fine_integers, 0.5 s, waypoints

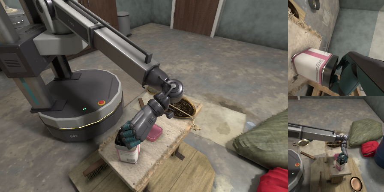R 383 -603 117, -85 13 -52, -15 -99 0, 3, tips 18 32 104, 18 64 105, 6 36 85, -9 31 78, -18 31 69. Camera 452 -912 549, 2 77 -64, 100 -5 -2
38306,-60259,11730,-26650,2026,15074,335,1756,3168,10386,1799,6408,10497,630,3597,8540,-898,3081,7779,-1798,3102,6890

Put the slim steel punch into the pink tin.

39571,-60416,19244,-27666,2139,13415,2596,1555,1467,10832,1528,8099,10808,632,3588,8691,-905,3067,7732,-1775,3164,6957
